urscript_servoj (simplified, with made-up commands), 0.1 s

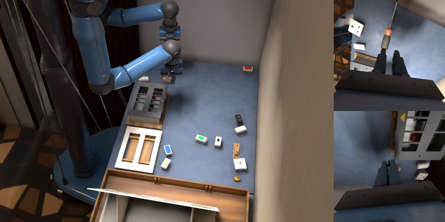R joints -28 -6 105 10 -93 -58, 367 -21 936, 2 20 -98, -100 6 -1, 8. L joints -15 -7 116 0 -109 -80, 374 137 981, -1 0 -100, 100 -8 -1, 19. Torso joints 833. Base. Camera 237 -1322 2214, 6 66 -75, 100 -8 0
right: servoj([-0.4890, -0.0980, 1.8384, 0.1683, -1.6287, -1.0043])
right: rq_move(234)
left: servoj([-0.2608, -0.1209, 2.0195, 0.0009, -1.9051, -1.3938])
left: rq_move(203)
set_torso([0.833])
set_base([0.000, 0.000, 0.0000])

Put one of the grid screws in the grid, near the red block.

right: servoj([-0.5731, -0.1394, 1.8684, 0.1768, -1.6138, -0.9729])
right: rq_move(255)
left: servoj([-0.2617, -0.1208, 2.0195, 0.0008, -1.9050, -1.3929])
set_base([0.000, 0.000, 0.0001])
